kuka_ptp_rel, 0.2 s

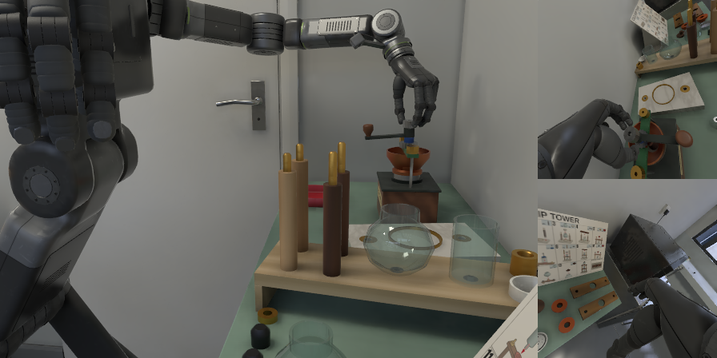R joints 117 102 -97 132 -120 105 -100, 288 -500 349, 0 0 -100, 50 -87 0, 96, tips 15 -12 123, 21 106 124, 4 106 125, -13 107 122, -28 104 102. L joints 77 46 -75 64 105 -63 -45, 588 282 229, -1 -1 -100, -57 82 0, 34, tips 15 -22 124, 24 -71 125, 6 -72 125, -10 -41 66, -21 -39 60. Torso joints 372. Base. Camera 440 -759 377, -15 95 -26, 99 15 -3

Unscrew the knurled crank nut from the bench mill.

L: PTP_REL {A1 1.72, A2 -8.23, A3 2.02, A4 -16.51, A5 3.57, A6 -14.29, A7 -23.50}
L: GRIP(34.7)
